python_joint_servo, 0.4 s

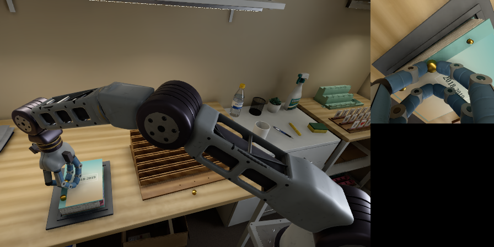R joints 26 62 51 0 74 89, 937 -322 872, -12 5 -99, -43 -90 0, 10, tips 18 -13 145, 18 13 145, -18 6 145, -18 -4 145. Torso joints 387. Base. Camera 693 164 1458, -19 -79 -58, -98 16 10
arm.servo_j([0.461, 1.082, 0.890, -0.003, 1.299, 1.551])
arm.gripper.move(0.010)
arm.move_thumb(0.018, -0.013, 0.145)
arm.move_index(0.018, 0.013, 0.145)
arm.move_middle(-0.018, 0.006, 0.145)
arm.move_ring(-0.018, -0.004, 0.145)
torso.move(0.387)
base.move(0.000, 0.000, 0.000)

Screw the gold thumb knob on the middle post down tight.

arm.servo_j([0.466, 1.082, 0.892, 0.030, 1.292, 1.792])
arm.gripper.move(0.000)
arm.move_thumb(0.019, 0.002, 0.139)
arm.move_index(0.018, -0.010, 0.134)
arm.move_middle(-0.018, -0.015, 0.133)
arm.move_ring(-0.018, 0.018, 0.132)
